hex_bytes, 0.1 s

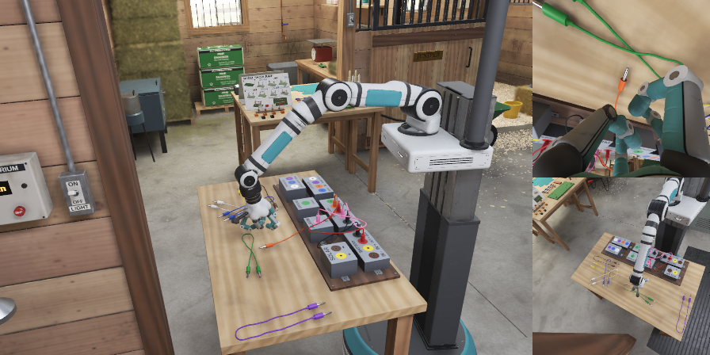R -51 819 1286, 19 97 12, 26 -17 95, 49, tips 0 28 100, 26 -8 108, 20 28 147, -21 28 147, -26 -8 108. Base. Camera 891, -2 42 91, 100 5 0

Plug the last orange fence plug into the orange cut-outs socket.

7ED80F80384580D71DB0D800800800800800800800800800800800800800800800800800800
